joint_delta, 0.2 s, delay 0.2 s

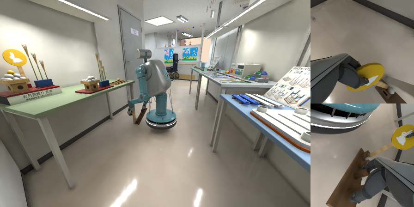R joints 19 18 -52 73 -14 -33 -27, 365 -145 221, 36 -45 -82, 17 90 -41, 75, tips 15 2 125, 21 93 127, 4 90 127. L joints 8 16 -19 93 10 -55 99, 405 177 294, 7 -67 -74, -29 -73 62, 4, tips 14 -37 124, 21 -55 125, 3 -57 125. Torso joints 17. Base. Camera -451 1457 1036, 33 -87 -37, -94 -34 -1

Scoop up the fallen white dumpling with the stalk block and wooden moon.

R461514518559465484518485t501529499i498487501m502484497 L477522490557483504478496t502478491i499511496m501507497 B500500500
